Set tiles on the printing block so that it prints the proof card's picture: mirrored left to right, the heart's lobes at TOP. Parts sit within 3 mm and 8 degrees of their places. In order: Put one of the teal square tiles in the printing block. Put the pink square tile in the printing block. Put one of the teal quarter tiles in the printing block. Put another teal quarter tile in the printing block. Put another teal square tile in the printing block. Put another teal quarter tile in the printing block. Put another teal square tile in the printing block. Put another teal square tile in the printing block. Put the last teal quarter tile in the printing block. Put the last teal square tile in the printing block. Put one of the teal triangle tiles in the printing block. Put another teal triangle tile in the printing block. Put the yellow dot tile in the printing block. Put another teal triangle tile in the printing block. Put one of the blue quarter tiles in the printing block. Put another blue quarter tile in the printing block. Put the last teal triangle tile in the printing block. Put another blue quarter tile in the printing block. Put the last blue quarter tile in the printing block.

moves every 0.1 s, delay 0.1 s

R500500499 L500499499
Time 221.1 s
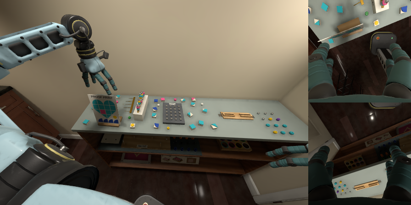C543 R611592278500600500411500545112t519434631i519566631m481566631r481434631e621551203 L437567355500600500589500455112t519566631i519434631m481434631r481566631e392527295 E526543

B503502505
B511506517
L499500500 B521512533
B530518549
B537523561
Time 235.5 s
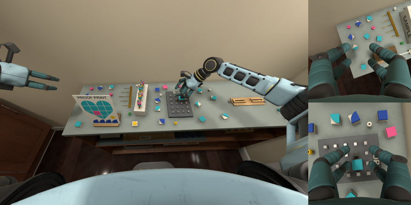C556 R535618354451587505511500599036t519474631i519526631m481527631r481473631e606560289 L393575330516585551595500470036t519526631i519474631m481474631r481526631e373531226 E497556

R474492536501550500500
R473498537501552501500
R472502537502553501500
R473506537502554501500e463500528
R473509536502553501500e455502530
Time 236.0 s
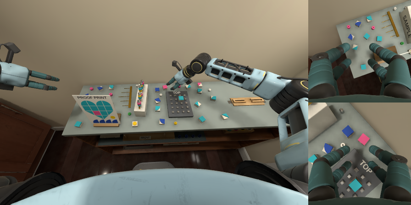C556 R525617369465587533569500572036t519474631i519526631m481526631r481474631e600559296 L393575330516585551595500470036t519526631i519474631m481474631r481526631e373531226 E497556

R477513532502548500500
R481516526502541500500
R486517519502530500500
R491518512501521500500
R495513506501512500500
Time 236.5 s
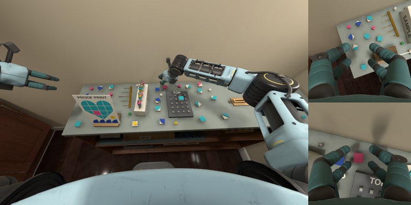C556 R518622381489587548597500523036t519474631i519526631m481526631r481474631e582561306 L393575330516585551595500470036t519526631i519474631m481474631r481526631e374531226 E497556

R498508502
hold
hold
hold
hold
hold
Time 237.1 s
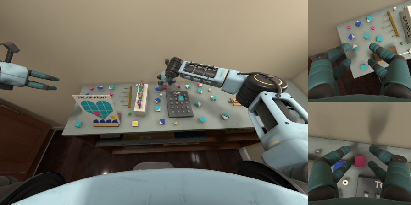C556 R517625381491587549598500517036t519474631i519526631m481526631r481474631e580562306 L393575330516585551595500470036t519526631i519474631m481474631r481526631e374531226 E497556

hold
R502500499
hold
hold
R502499499
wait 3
R501504500
R500508501500499500500
R500515501500498500500
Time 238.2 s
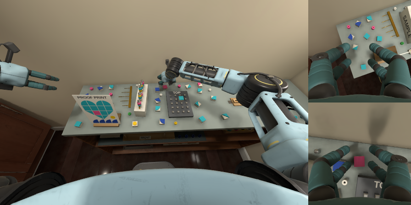C556 R517625382491587549598500517036t519474631i519526631m481526631r481474631e580562306 L393575330516585551595500470036t519526631i519474631m481474631r481526631e374531226 E497556

R500519501
R501520500
R501518500
R501512499
hold
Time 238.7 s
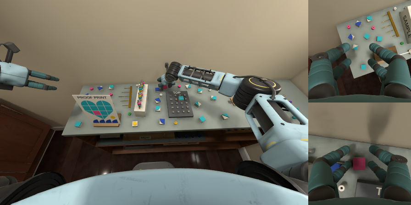C556 R517631382491587549598500519036t519474631i519526631m481526631r481474631e579566306 L393575330516585551595500470036t519526631i519474631m481474631r481526631e374531226 E497556

hold
hold
hold
Rt500505500i500495500m500495500r500505500
Rt500508498i500488497m500488497r500512497
Rt500504500i500496500m500496500r500504500
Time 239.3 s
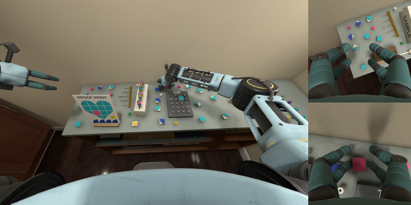C556 R517633382491587549598500519034t519475631i519525631m481525631r481475631e578566306 L393575330516585551595500470036t519526631i519474631m481474631r481526631e374531226 E497556

Rt500509497i500486495m500486495r500515495
R501498499t500516494i500476490m500474489r500526489
R501493499t500498501i500503501m500500501r500500501e499495502
R501485499m500501501r500499501e502490502
R502473497r500499501
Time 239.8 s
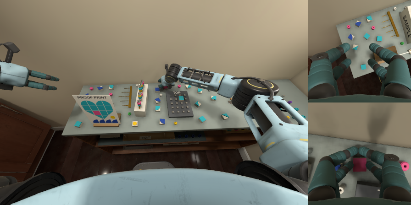C556 R517633382491587549598500519000t519489627i519505626m481520631r481480631e578566306 L393575330516585551595500470036t519526631i519474631m481474631r481526631e374531226 E497556

R505463493500501500500
R514459480500502500500
R524461464500505500500r500501499
R533469450500506500500e547484479
R539477441500507500500
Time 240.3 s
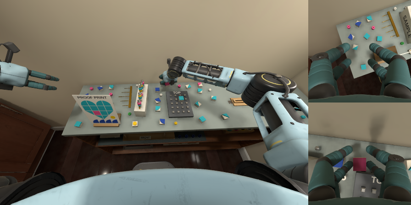C556 R520621378491586550598500517025t519479631i519520631m481522632r481478632e585560304 L393575330516585551595500470036t519526631i519474631m481474631r481526631e374531226 E497556

R542487437500508500500m500499499r500502499
R542495436499508500500
R538504443499508500500m500498499
R532510452499507500500
R523515465
